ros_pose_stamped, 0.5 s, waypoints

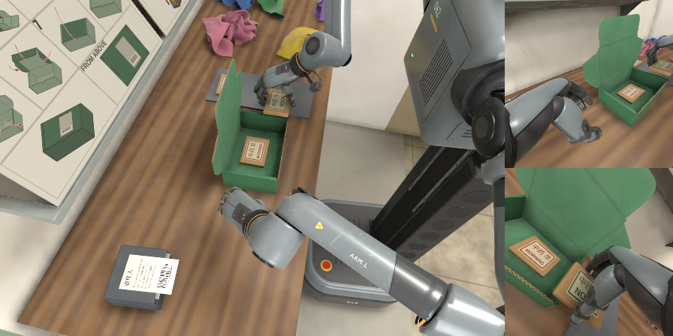R 430 -141 113, 1 -11 -99, 100 -1 1, 71, tips 17 -10 123, 26 78 125, 6 77 125, -15 75 122. L 453 227 139, -19 -47 -86, -91 41 -3, 47, tips 17 -15 124, 26 -79 125, 6 -78 124, -15 -79 121. Base. Camera 424 581 808, 5 -56 -83, -99 -11 2
right_pose: {position: {x: 0.4298, y: -0.1410, z: 0.1132}, orientation: {x: 0.710, y: 0.702, z: -0.035, w: 0.040}}
right_gripper: {position: 0.0711}
right_thumb: {thumb_x: 0.0168, thumb_y: -0.0104, thumb_z: 0.1227}
right_index: {index_x: 0.0263, index_y: 0.0776, index_z: 0.1250}
right_middle: {middle_x: 0.0056, middle_y: 0.0768, middle_z: 0.1248}
right_ring: {ring_x: -0.0151, ring_y: 0.0754, ring_z: 0.1216}
left_pose: {position: {x: 0.4533, y: 0.2272, z: 0.1386}, orientation: {x: 0.521, y: -0.813, z: 0.152, w: 0.213}}
left_gripper: {position: 0.0469}
left_thumb: {thumb_x: 0.0170, thumb_y: -0.0151, thumb_z: 0.1236}
left_index: {index_x: 0.0264, index_y: -0.0786, index_z: 0.1246}
left_middle: {middle_x: 0.0056, middle_y: -0.0784, middle_z: 0.1245}
left_ring: {ring_x: -0.0154, ring_y: -0.0788, ring_z: 0.1210}
base: {forward: 0.0000, left: 0.0000, turn_left: 0.000}

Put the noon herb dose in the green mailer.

right_pose: {position: {x: 0.4503, y: -0.0179, z: 0.1099}, orientation: {x: 0.726, y: 0.686, z: -0.039, w: 0.038}}
right_gripper: {position: 0.0560}
right_thumb: {thumb_x: 0.0168, thumb_y: 0.0096, thumb_z: 0.1267}
right_index: {index_x: 0.0255, index_y: 0.0671, index_z: 0.1237}
right_middle: {middle_x: 0.0056, middle_y: 0.0713, middle_z: 0.1235}
right_ring: {ring_x: -0.0150, ring_y: 0.0733, ring_z: 0.1214}
left_pose: {position: {x: 0.4530, y: 0.2270, z: 0.1386}, orientation: {x: 0.520, y: -0.813, z: 0.152, w: 0.213}}
left_gripper: {position: 0.0471}
left_thumb: {thumb_x: 0.0171, thumb_y: -0.0143, thumb_z: 0.1236}
left_index: {index_x: 0.0262, index_y: -0.0788, index_z: 0.1246}
left_middle: {middle_x: 0.0056, middle_y: -0.0786, middle_z: 0.1245}
left_ring: {ring_x: -0.0158, ring_y: -0.0786, ring_z: 0.1209}
base: {forward: -0.0001, left: 0.0000, turn_left: 0.000}
